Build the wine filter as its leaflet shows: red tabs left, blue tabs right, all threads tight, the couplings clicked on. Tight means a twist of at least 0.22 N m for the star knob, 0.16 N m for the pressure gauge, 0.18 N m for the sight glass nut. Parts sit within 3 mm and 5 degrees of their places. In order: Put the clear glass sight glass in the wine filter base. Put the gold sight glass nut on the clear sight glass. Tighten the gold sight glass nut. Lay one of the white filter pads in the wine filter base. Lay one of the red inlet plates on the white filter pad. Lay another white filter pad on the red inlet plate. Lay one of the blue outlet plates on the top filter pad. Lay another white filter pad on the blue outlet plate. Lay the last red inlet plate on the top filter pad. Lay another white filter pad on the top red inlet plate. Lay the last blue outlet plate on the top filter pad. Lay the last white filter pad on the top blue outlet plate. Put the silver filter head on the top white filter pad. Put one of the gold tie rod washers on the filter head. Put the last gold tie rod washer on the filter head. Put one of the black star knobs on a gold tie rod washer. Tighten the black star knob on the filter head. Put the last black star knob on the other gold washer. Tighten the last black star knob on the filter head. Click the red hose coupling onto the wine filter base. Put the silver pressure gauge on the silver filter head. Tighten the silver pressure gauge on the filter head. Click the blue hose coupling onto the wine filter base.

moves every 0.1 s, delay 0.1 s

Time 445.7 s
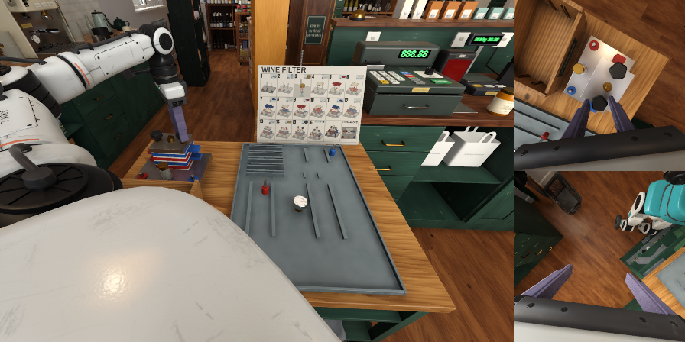C541 R621525188500600500442500581128e577492137 L441593399500600500438499579044e407534332 E554541

L500500500500447499500
L500500500499446500500
L500500500499446500500
L500500499500447500500
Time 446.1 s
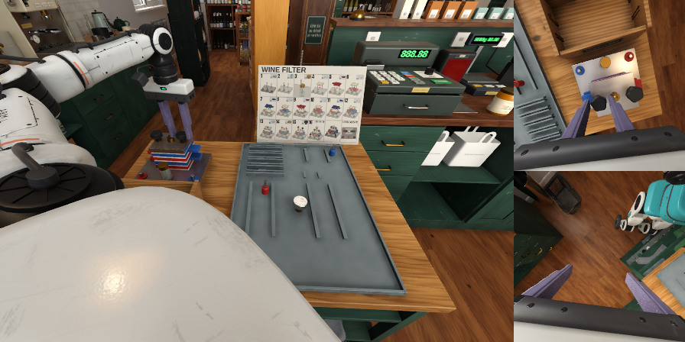C541 R621524188500600500442500581128e577492137 L441593399500600500400500510044e407534332 E554541

L500500499501451500460e498502499
L500500500500469500460
L500500501500489500460
hold
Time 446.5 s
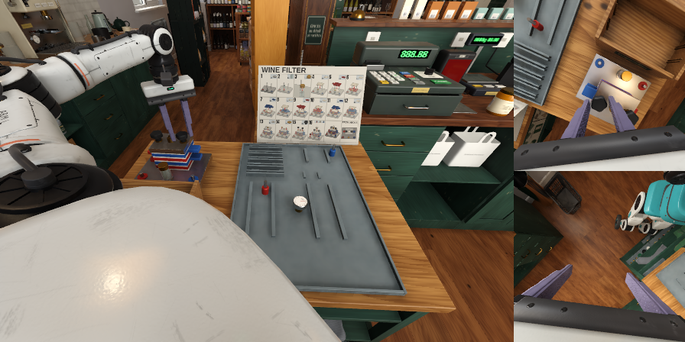C541 R621525188500600500442500581128e577492137 L441593399500600500415500447044e407534332 E554541

L500500500500501500461
hold
L500500499500500500500
hold
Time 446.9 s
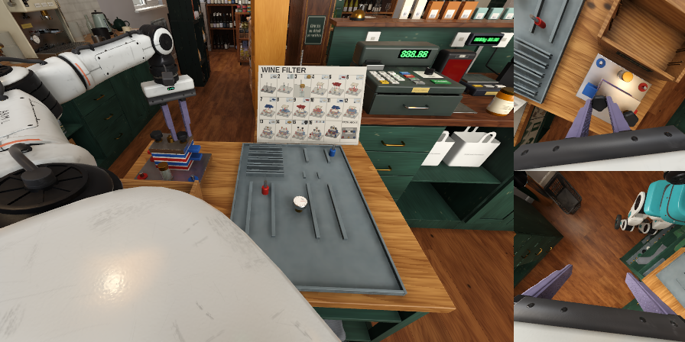C542 R621525188500600500442500581128e577492137 L441593399500600500416500446035e407534332 E554541

hold
hold
L500500499500520500500
L500500499500541500500
L500500499500549500500
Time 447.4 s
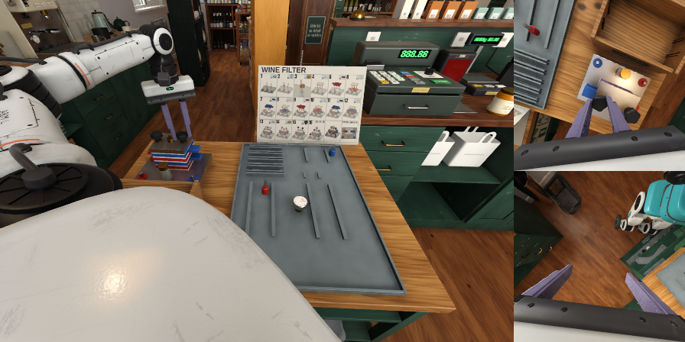C542 R621525188500600500442500581128e577492137 L441593399500600500407500463035e407534332 E554541

L500500499500549500500
L500500499500549500500
L499500499500550500500
L499500499500550500500
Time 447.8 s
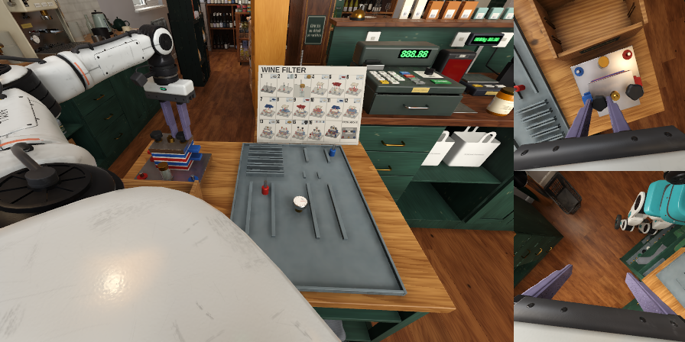C542 R621525188500600500442500581128e577492137 L441593399500600500406500535035e407534332 E554541

L499500499500550500500e500503501
L499500499500550500500
L499500499500549500500
L499500500500549500500
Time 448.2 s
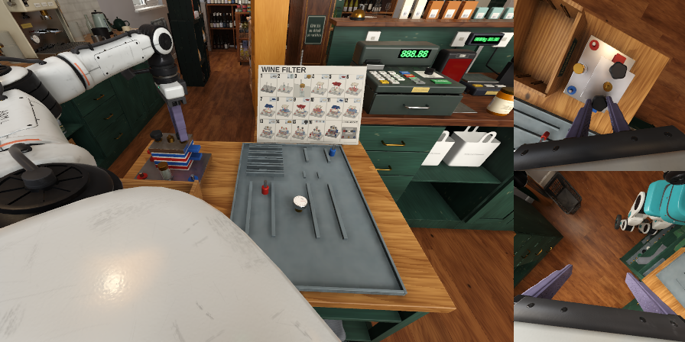C542 R621525188500600500442500581128e577492137 L441593399500600500454500589035e407534332 E554541

L499500500500549500500
L499500500500546500500
L499500500500543500500
L499500500500542500500
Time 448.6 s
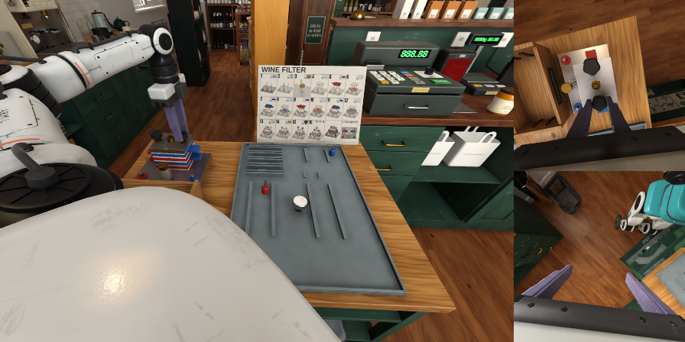C541 R621525188500600500442500581128e577492137 L441593399500600500521500598035e407534332 E554541

L499500500500542500500
L499500500501542500500
L500500499500542500500
L500500499500542500500e500503501
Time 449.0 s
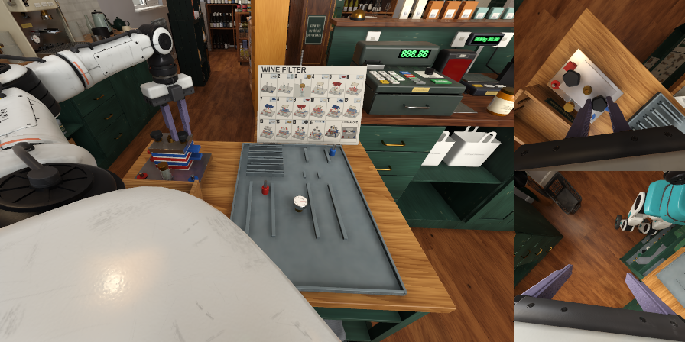C542 R621525188500600500442500581128e577492137 L440593399500600500572500569035e407534332 E554541

L501500498500540500500
L500500498500526500500
L500500499500511500500
hold
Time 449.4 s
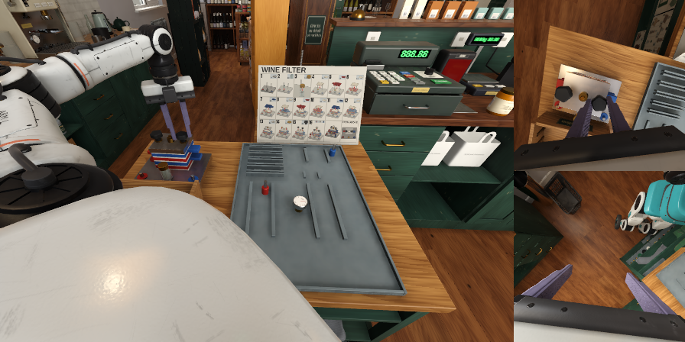C542 R621525188500600500442500581128e577492137 L441593399500600500594499533035e407534332 E554541

hold
L500500499500502501511
hold
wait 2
L500497500
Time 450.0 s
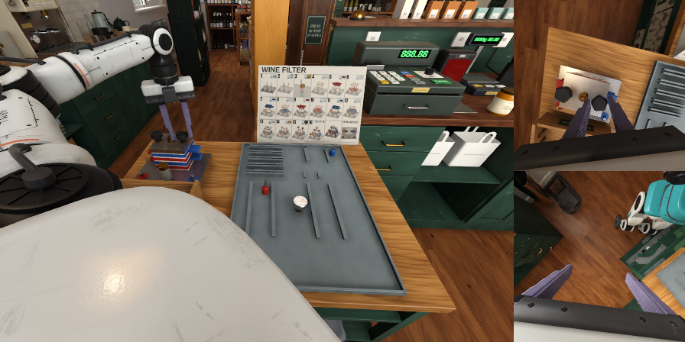C542 R621525188500600500442500581128e577492137 L441593399500600500595500532046e407534332 E554541

L502484499
L507472497500500500490
L523480489500499500500
L539498482500498500500
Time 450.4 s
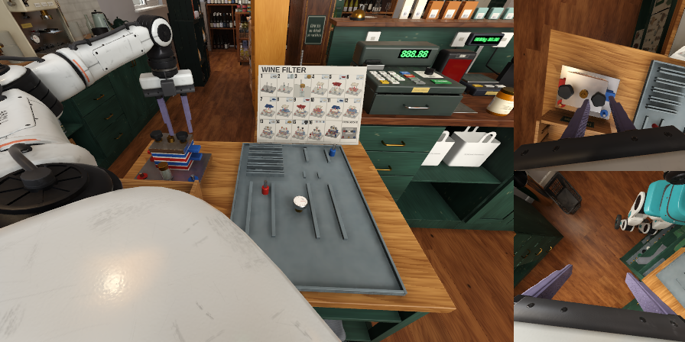C542 R621525188500600500442500581128e577492137 L442587398500600500595500531046e408534333 E554541

L548512479499498500500
L550518478499498500500
L549521477500497499500
L549521476500497499500
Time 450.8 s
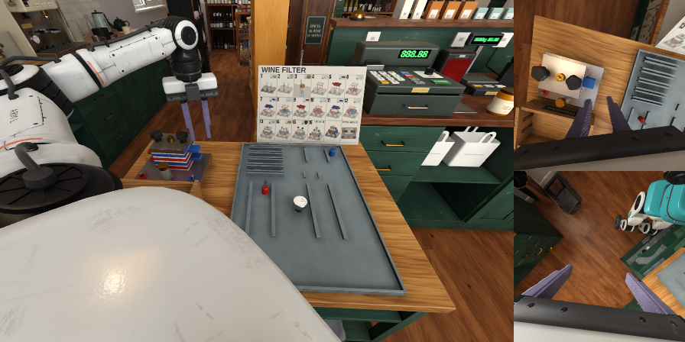C542 R621525188500600500442500581128e577492137 L461590390499600500594501534036e411535335 E554541

L549521476
L550522477499498499500
L549522478499497499500
L548521478
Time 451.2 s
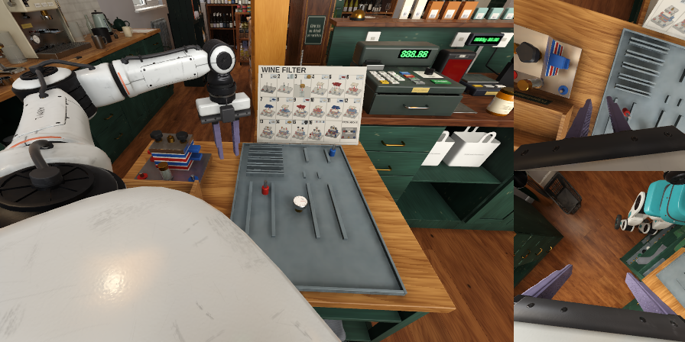C541 R621525188500600500442500581128e577492137 L482599379500600500593500537036e418537341 E554541

L545519479500498500500
L539517482
L530513486500499499500e520505509
L521509490500499499500
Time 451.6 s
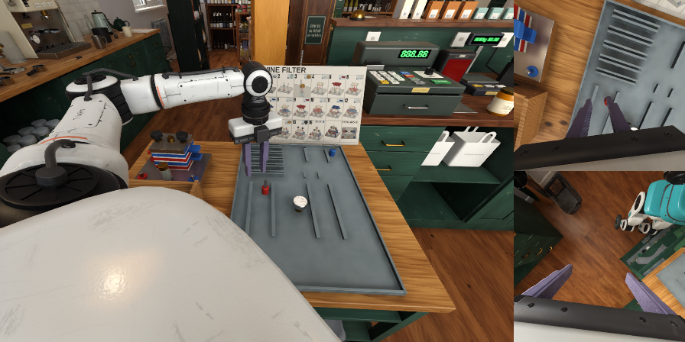C542 R621525188500600500442500581128e577492137 L502608370499600500592501540036e430542348 E554541

L511503495
hold
L500500500
hold
hold
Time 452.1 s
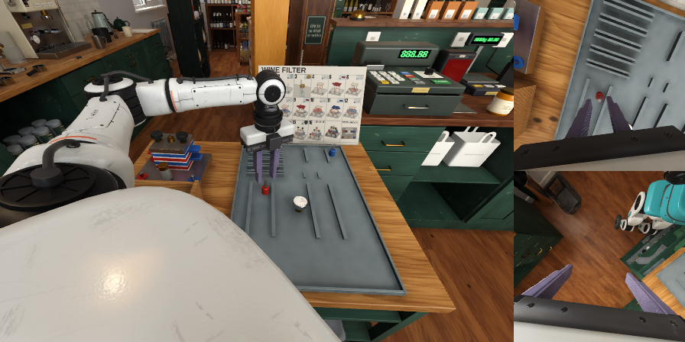C542 R621525188500600500442500581128e577492137 L507610368500600500591500541036e434543349 E554541

L499510501
L499520501
L499523500
L500519500
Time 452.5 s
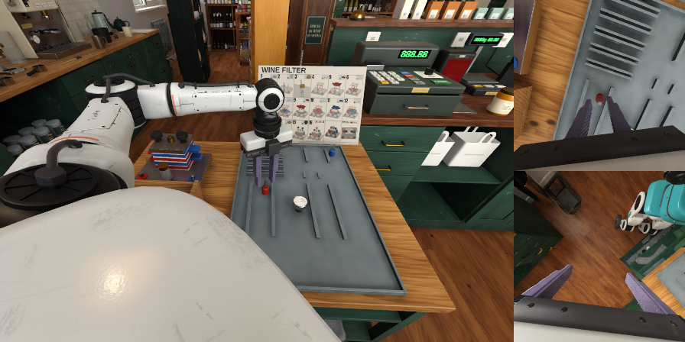C541 R621525188500600500442500581128e577492137 L507616368500600500591500541036e434544349 E554541

L500513500
L500508500500500500464
L500504500
hold
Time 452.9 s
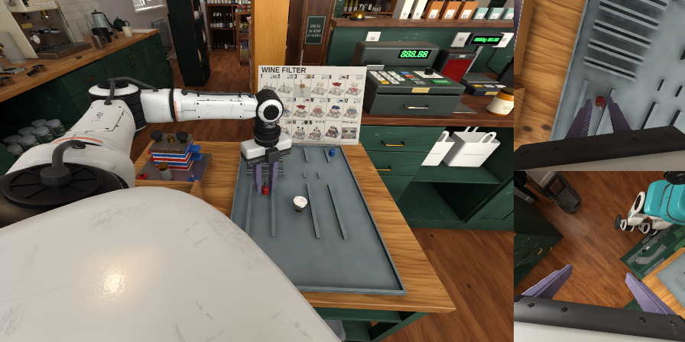C541 R621525188500600500442500581128e577492137 L507621368500600500591500541036e435545349 E554541

hold
hold
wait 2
L497482501
L491465501
